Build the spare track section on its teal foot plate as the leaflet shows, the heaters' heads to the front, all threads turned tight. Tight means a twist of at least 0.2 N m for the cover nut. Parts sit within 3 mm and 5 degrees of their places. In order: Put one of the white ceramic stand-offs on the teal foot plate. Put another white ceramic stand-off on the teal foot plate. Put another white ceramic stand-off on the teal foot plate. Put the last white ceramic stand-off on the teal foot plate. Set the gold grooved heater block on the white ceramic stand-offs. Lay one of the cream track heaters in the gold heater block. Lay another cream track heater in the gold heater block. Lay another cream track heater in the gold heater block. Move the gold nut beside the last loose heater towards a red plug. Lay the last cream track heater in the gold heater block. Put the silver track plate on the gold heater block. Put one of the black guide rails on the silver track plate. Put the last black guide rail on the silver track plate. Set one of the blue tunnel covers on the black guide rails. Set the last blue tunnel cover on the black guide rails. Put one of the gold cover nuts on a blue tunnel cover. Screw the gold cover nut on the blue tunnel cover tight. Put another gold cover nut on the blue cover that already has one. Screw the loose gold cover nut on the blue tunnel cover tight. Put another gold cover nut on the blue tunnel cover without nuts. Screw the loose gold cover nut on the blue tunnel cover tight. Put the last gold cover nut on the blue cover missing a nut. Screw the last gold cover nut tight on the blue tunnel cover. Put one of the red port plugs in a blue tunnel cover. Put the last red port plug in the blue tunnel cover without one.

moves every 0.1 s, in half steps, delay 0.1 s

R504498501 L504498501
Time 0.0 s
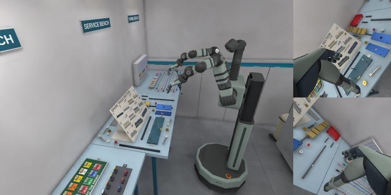C528 R558635611500600500410500544081t513490603i518589604m503590605r489590602e649586611 L546631510500600500590500456081t513510603i518411604m503411605r489410602e621581528

hold
Li501500500r500509501
Lm501500500r500536496
Li502500500m502500500r502553473
Lr502542457
Lr502519463
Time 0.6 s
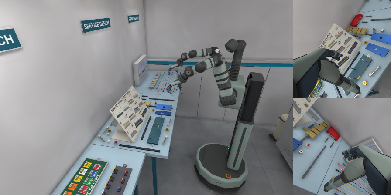C528 R558635611500600500410500544081t513490603i518589604m503590605r489590602e649586611 L546631511500600500590500456081t513510603i519411604m504411605r489448595e621581528

hold
hold
Lr500499496
Le505496493
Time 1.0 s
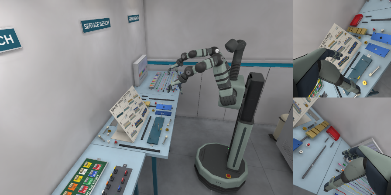C528 R558635611500600500410500544081t513490603i518589604m503590605r489590602e649586611 L546631511500600500590500456081t513511603i520411604m505411605r491467559e621581528

Le515490482
Le522486474
Le524484471
R507498505 L503492503t500497501i500506501m500503500
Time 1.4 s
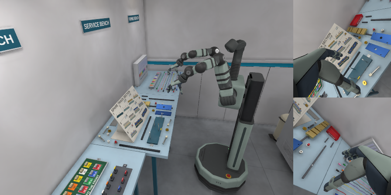C528 R558635611500600500410500544081t513490603i518589604m503590605r489590602e649587611 L546631511500600500590500456081t513511603i520411604m505411605r491466556e625579524

R516496515500498500500 L500482511t500494501i500509501m500507500
R533500532500494500500 L495490530t500491501i500511500m500509500
R555518553500490500500 L492520557t500490500i500510500m500510500
R570534569500486500500 L489550579t500489500i500510500m500511500
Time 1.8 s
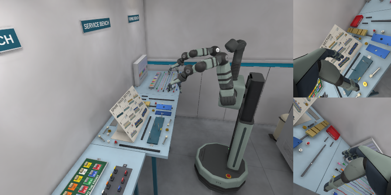C528 R561635614500600500409500542081t513490603i518589604m503590605r489590602e652585615 L545630513500600500590500456073t513504605i520421605m505417605r491466556e627578523

R579542579500484500500 L485566591t500489500i500510500m500511500e490524554
R581544580500484500500 L483572592t500489500i500511500m500511500e495518537
R582544578500484500500 L483572590t500489500i500511500m500511500e497508518
R583546576500484500500 L484572588t500489500i500505500m500511500e491504507
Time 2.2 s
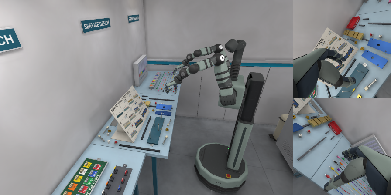C528 R577644630500600500405500531081t513490603i518589604m503590605r489590602e668586635 L541643532500600500590500456046t513491605i520434605m505431605r491466556e626582533

R585546577500484500500 L483572590t500497500i500504500m500505500e478506500
R582546578501484498500e578560576 L483572592t500497500m500503500e467510496
R581546580501484498500e574586583 L483572592e456514496
R581546580501486498500e572608582 L481572591t501489498i500505499m500506498r500500498e447520499
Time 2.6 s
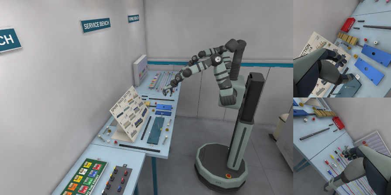C528 R597655650500600500402500517081t513490603i518589604m503590605r489590602e691601657 L537661555500600500590500456030t513483605i520441605m505440605r491466556e619584533

R582546578501486498500e568620570 L481572591t500498500i500501500m500501500r500500499e441530510
R581544575500484500500e562620551 L482570589i500499500e441542525
R577542569500486500500e555604531 L482570587501498503500r500500501e443552532
R566536559501488498500e542578514 L484570584e447560538
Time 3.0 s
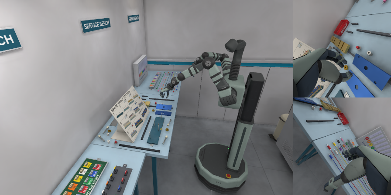C528 R614666667499600499400499506081t513490603i518589604m503590605r489590602e706627669 L532677575500600500590500456025t513479604i520442605m505442605r491466555e606593538

R550526544501490498500 L484566577e451564535
R533516527501494498500 L488558562e458558531
L492550533e474546524
L498534512
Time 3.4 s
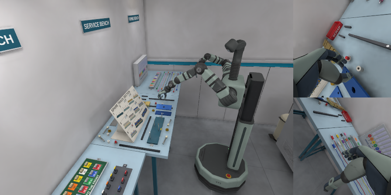C528 R623671676500600500400500500081t513490603i518589604m503590605r489590602e710635670 L529691591500600500590500457026t513480605i520442605m505442605r491466556e598604544

R501498496 L502516501
hold
hold
R501498496 L501498498
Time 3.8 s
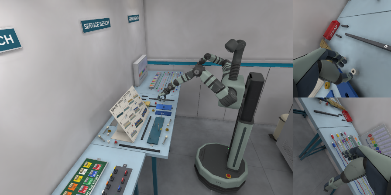C528 R624671676500600500400500500081t513490603i518589604m503590605r489590602e710635670 L529695592499600500590501457026t513480605i520442605m505442605r491466556e598606545

L501506498
L504524500
L506538500500502500500e480522501
L504540500e474526496
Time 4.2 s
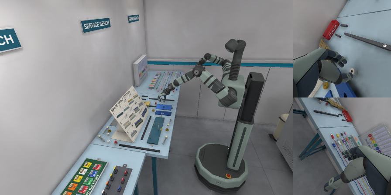C528 R624671676500600500400500500081t513490603i518589604m503590605r489590602e710635670 L529697592500600500590500457026t513480605i520442605m505442605r491466556e597607545

L501532496
L501516496
hold
hold
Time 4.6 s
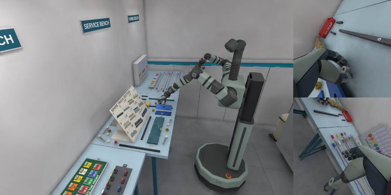C528 R623671676500600500400500500081t513490603i518589604m503590605r489590602e710635670 L529704593500600500590500456026t513480605i520442605m505442605r491466556e593611545

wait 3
L501498496
hold
hold
L501498496t500498500i500501500m500501500
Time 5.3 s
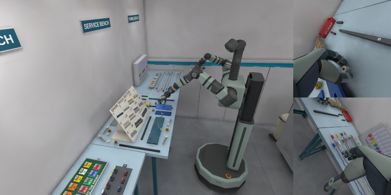C528 R624671676500600500400500500081t513490603i518589604m503590605r489590602e710635670 L529704592499600500590500456026t513480605i520442605m505442605r491466556e594610545

Lt500494500i500504500m500505500
Li500504500
Lt500495500i500505500m500505500
Lt500495500i500505500m500505500
Lt500495500i500505500m500505500
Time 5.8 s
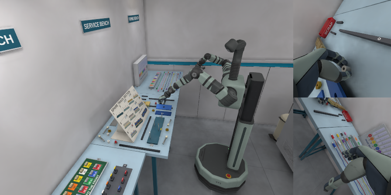C528 R624671676500600500400500500081t513490603i518589604m503590605r489590602e710635670 L529704592499600500590500456016t513475605i520446605m505447605r491466556e594610545

Lt499500500i500505500m500501500
Li500505500
Lt500500499i500505500m500500499
Lt500496499i500501500m500502499
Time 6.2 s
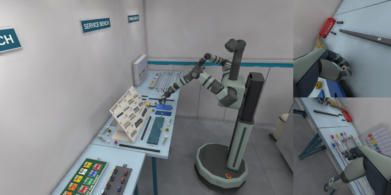C528 R624671676500600500400500500081t513490603i518589604m503590605r489590602e710635670 L529704592499600500590501456012t512474605i520452606m505448606r491466556e594610545

Lt501490498i499502499m500504499r500500499
Lt501489497m500505498r500500497
L501496498t501489497i499504498m500506498
L501478498t501489497i499505498r500500498
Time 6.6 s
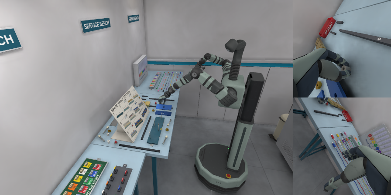C528 R624671676500600500400500500081t513490603i518589604m503590605r489590602e710635670 L529704592500600500590500456009t513472605i520452606m505449606r491466554e594610545

L500454496r500500498
L498430476r500500498
L497418452m499506497r500500498
L493434416501502498500
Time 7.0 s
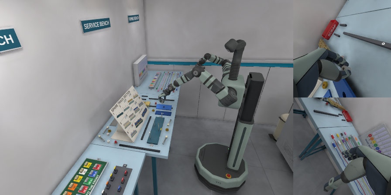C528 R624671676500600500400500500081t513490603i518589604m503590605r489590602e710635670 L529692589499600500590501456009t513472605i520452605m506449606r491466551e597601539

L488460384501504498500r500499498
L485476368500506500500
L485478368500506500500
L487474369500504500500r500499498
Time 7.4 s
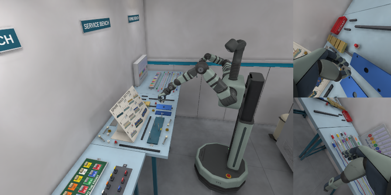C528 R624671676500600500400500500081t513490603i518589604m503590605r489590602e710635670 L526684568499600500588501453009t513472605i520452605m505449605r491465549e597594526

L489474370500504500500
L489476376500504500500
L490482385498504499500
L491498415498504499500
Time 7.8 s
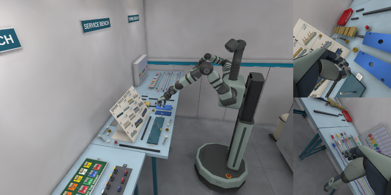C528 R624671676500600500400500500081t513490603i518589604m503590605r489590602e710635670 L524679541499600501587501450009t513472605i520452605m505449605r491464547e598589507

L496514449
L498514476
hold
hold
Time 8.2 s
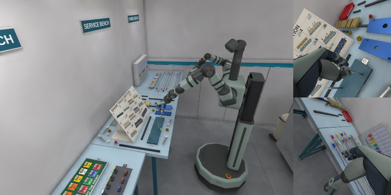C528 R623671676500600500400500500081t513490603i518589604m503590605r489590602e710635670 L522680528499600500586501449009t513472605i520452605m505449605r491464547e597590499

hold
hold
hold
L499506497502500501500
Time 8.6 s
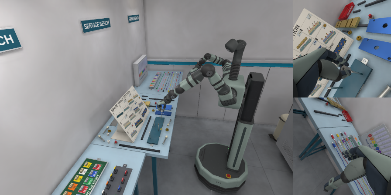C528 R624671676500600500400500500081t513490603i518589604m503590605r489590602e710635670 L522680528499600500586500449009t513472605i520452605m505449605r491464547e597590499

L500514496
L500516496
L501514496
L501508498
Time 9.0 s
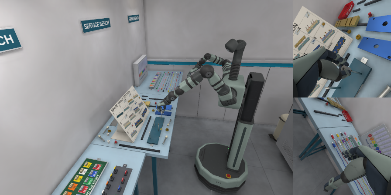C528 R623671676500600500400500500081t513490603i518589604m503590605r489590602e710635670 L522683527499600501586501449009t513472605i520452605m505449605r491464547e595591499

hold
Lt499490497
hold
L501502498
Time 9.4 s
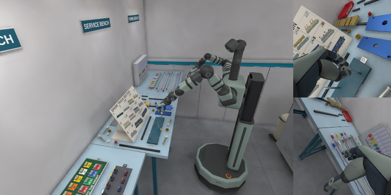C528 R624671676500600500400500500081t513490603i518589604m503590605r489590602e710635670 L522684527499600501586501449009t513472605i520452605m505449605r491464547e595591499

L501514496
L502530494
L501540496
L501546496501500498500t500489496
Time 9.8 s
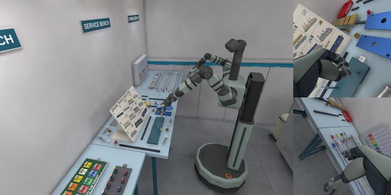C528 R624671676500600500400500500081t513490603i518589604m503590605r489590602e710635670 L522688527499600501586501449009t512472605i520453605m505450605r491464547e594593499

L500544496t500489497
L501542496
L501536496
L501528496t500488496i499505498m500507498
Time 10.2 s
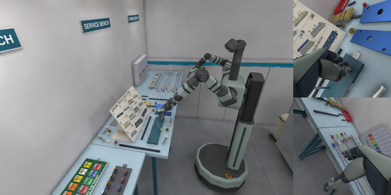C528 R624671676500600500400500500081t513490603i518589604m503590605r489590602e710635670 L522698527500600501586501449009t512472605i520453605m505449605r491464547e588598499

L501516496t500490497i499504499m500506498
hold
Lt500489496i499505498
Lt500488496i499506498m500507497
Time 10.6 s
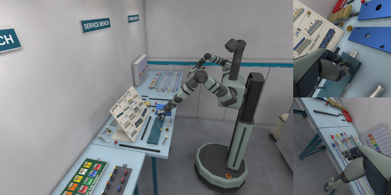C528 R624671676500600500400500500081t513490603i518589604m503590605r489590602e710635670 L522701527500600501586501449009t512472605i520452606m505449605r491464547e586600500

Lt500490497i499505498m500506498
Lt500497499i500501499m500502499
Lt500501500i500499500m500499500
hold
Lt500501500i500499500m500499500
Lm500499500
Lt500503500i499497500m500497500
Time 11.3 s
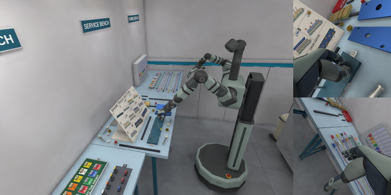C528 R624671676500600500400500500081t513490603i518589604m503590605r489590602e710635670 L522701527500600501586501449013t513474605i520450605m505447606r491464547e586600500

Lt500506500i500492500m500494500r500501502
Lt500504500i500492500m500496500r500501504
Li500496500m500499500r500501504
L501494498r500501505
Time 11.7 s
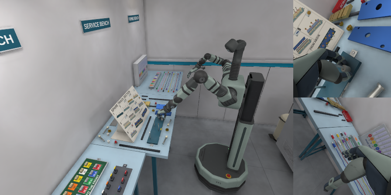C528 R623671676500600500400500500081t513490603i518589604m503590605r489590602e710635670 L522701527500600501586501449023t513478605i520443605m505443606r491465551e586600500

L501478498r500501504
L501456498
L503436499r500500502
L503424499
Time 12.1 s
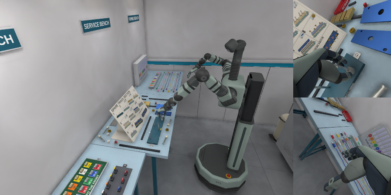C528 R623671676500600500400500500081t513490603i518589604m503590605r489590602e710635670 L522692527500600501586501449023t513478605i520443605m505443606r491466555e591595499

L502430501
L500448500
L499472497
hold
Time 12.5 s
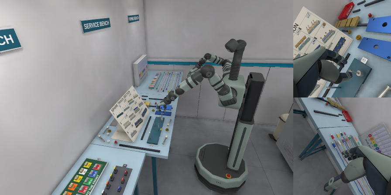C528 R624671676500600500400500500081t513490603i518589604m503590605r489590602e710635670 L522681527500600501586501449023t513478605i520443605m505443606r491466556e596591499

hold
hold
L512486492500506500500
L525474479500512500500
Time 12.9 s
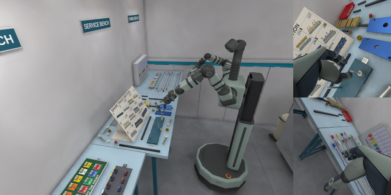C528 R623671676500600500400500500081t513490603i518589604m503590605r489590602e710635670 L523680527500600501585500447023t513478605i520443605m505443606r491466556e597589498

L546468462500520500500
L567470446500528500500
L574472438500534500500
L572474439500534500500e547480471
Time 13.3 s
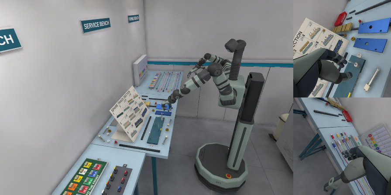C528 R624671676500600500400500500081t513490603i518589604m503590605r489590602e710635670 L533674518499600500575501434023t513478605i520443605m505443606r491466556e605585491

L558478453500526500500e533484497
L540484468500518500500e521488508
L522492482500510500500e506496507
hold
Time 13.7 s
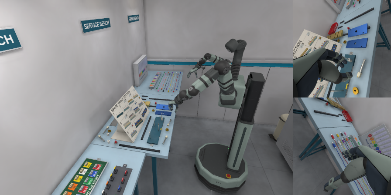C528 R624671676500600500400500500081t513490603i518589604m503590605r489590602e710635670 L544670509498600501562501422023t513478605i520443605m505443606r491466556e614582488

hold
hold
hold
B503504501
B509511504
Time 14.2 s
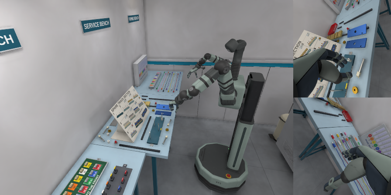C528 R623671676500600500400500500081t513490603i518589604m503590605r489590602e710635670 L544670509499600501562501422023t513478605i520443605m505443606r491466556e614581488

B515519507
L492506493501500498500 B521526509
L494504493 B527533511
B531539513
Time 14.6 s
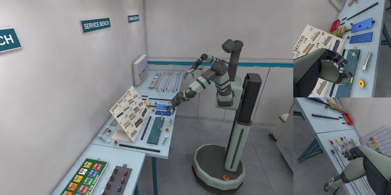C528 R607671668500600500400500497081t513490603i518589604m503590605r489590602e693634664 L532670499499600500564501423023t513478605i520443605m505443606r491466556e602582479

B535544515
B538548516
B540551517
B541552518
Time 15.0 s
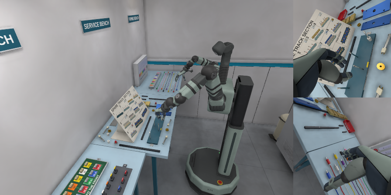C528 R581671655500600500400500493081t513490603i518589604m503590605r489590602e672634656 L514670483499600500567501426023t513478605i520443605m505443606r491466556e587582468

B541553518
B541552518
B540550517
B537547516
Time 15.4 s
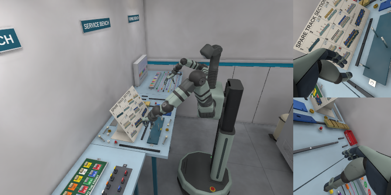C528 R549671635500600500401500488081t513490603i518589604m503590605r489590602e640635642 L491670460499600500571501430023t513478605i520443605m505443606r491466556e565581450

B534543515
B530538513
B525532511
B520525509
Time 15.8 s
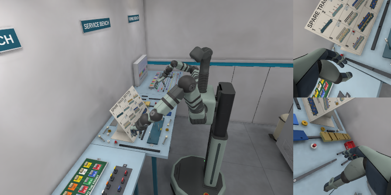C528 R522671617501600500401501483081t513490603i518589604m503590605r489590602e609635627 L473670439499600501575501433023t513478605i520443605m505443606r491466556e545581431

B514517506
B508510503
hold
hold
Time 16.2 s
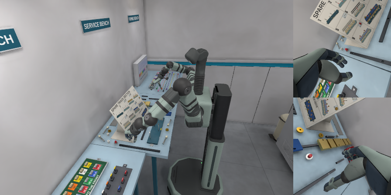C528 R515671612501600500402501482081t513490603i518589604m503590605r489590602e602635623 L468670434499600501575501434023t513478605i520443605m505443606r491466556e541581427

hold
hold
hold
hold
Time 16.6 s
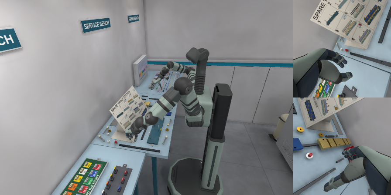C528 R516671613500600500402500482081t513490603i518589604m503590605r489590602e602635623 L469670434499600500575501434023t513478605i520443605m505443606r491466556e540582427

hold
hold
L497484503m500499500e494498515
L483476511500502500500t500502500i500498500m500498500e482498530
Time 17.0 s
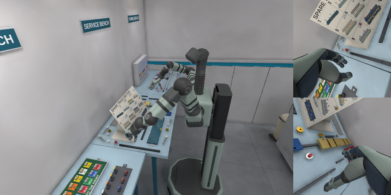C528 R516671613500600500402500482081t513490603i518589604m503590605r489590602e602635623 L468669434499600501575501434023t513478605i520443605m505443606r491466556e540582426

L457498529500506500500e449512539
L434528546500510500500e422532531
L418546555500512500500e412548518
L411552556500514500500
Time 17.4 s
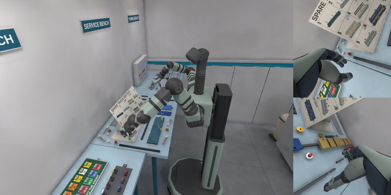C528 R516671613500600500402500482081t513490603i518589604m503590605r489590602e602635623 L457671442500600500572500430026t512480605i520441605m505441606r491466556e531584433

L412552559502514501500
L414550559501512503500
L412550559501512503500
L412550559499514502500
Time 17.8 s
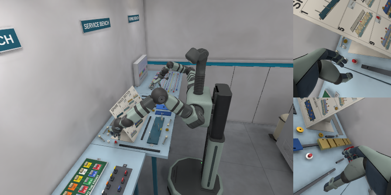C528 R516671613500600500402500482081t513490603i518589604m503590605r489590602e602635623 L437683456500600500564500423027t512480605i520441605m505441606r491466556e512598436

L416550554499512502500
L426546549502510501500
L452542531502506501500
L478536513499504502500
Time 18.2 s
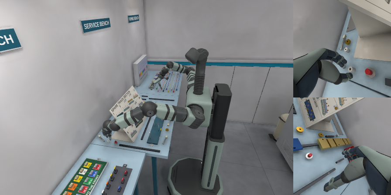C528 R516671613500600500402500482081t513490603i518589604m503590605r489590602e602635623 L420694467501600501557500418027t512480605i520441605m505441606r491466556e498620439

L494518504
L500504500
hold
hold
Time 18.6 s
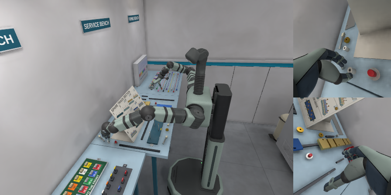C528 R516671613500600500402500482081t513490603i518589604m503590605r489590602e602635623 L418698468500600500556500417027t512480605i520441605m505441606r491466556e495628440

L503510499
L504522500502500501500
L505528498
L505524498
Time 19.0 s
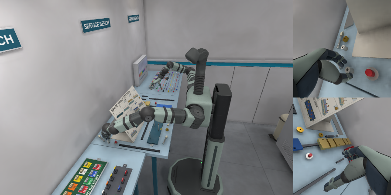C528 R516671613500600500402500482081t513490603i518589604m503590605r489590602e602635623 L418701469500600501556501417027t512480605i520441605m505441606r491466556e495629440

L503514497
hold
L503498499
hold
